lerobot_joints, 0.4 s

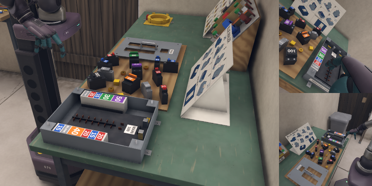R joints 87 19 13 109 43 50 -102, 267 -360 232, 0 0 -100, 100 0 0, 96, tips 15 -12 123, 23 106 124, 6 106 125, -10 40 66, -22 39 60. Torso joints 766. Base. Camera 850 -1158 672, -22 80 -56, 96 27 1
{"j1.pos": 87.3, "j2.pos": 18.7, "j3.pos": 13.3, "j4.pos": 109.5, "j5.pos": 42.5, "j6.pos": 50.3, "j7.pos": -102.4, "grip.pos": 100, "thumb_x.pos": 15.0, "thumb_y.pos": -12.3, "thumb_z.pos": 123.0, "index_x.pos": 23.2, "index_y.pos": 105.5, "index_z.pos": 124.3, "middle_x.pos": 6.1, "middle_y.pos": 106.3, "middle_z.pos": 125.3, "ring_x.pos": -10.2, "ring_y.pos": 40.2, "ring_z.pos": 66.4, "little_x.pos": -21.6, "little_y.pos": 39.1, "little_z.pos": 60.1, "t1.pos": 766.3, "forward.pos": 0.0, "left.pos": 0.0, "turn_left.pos": 0.0}

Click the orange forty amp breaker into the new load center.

{"j1.pos": 87.4, "j2.pos": 18.7, "j3.pos": 13.4, "j4.pos": 109.7, "j5.pos": 42.6, "j6.pos": 50.2, "j7.pos": -102.5, "grip.pos": 100, "thumb_x.pos": 14.9, "thumb_y.pos": -12.0, "thumb_z.pos": 123.1, "index_x.pos": 22.6, "index_y.pos": 105.6, "index_z.pos": 124.3, "middle_x.pos": 5.4, "middle_y.pos": 106.3, "middle_z.pos": 125.3, "ring_x.pos": -10.2, "ring_y.pos": 40.4, "ring_z.pos": 66.5, "little_x.pos": -21.4, "little_y.pos": 39.1, "little_z.pos": 60.1, "t1.pos": 722.7, "forward.pos": -0.1, "left.pos": 0.2, "turn_left.pos": 0.0}
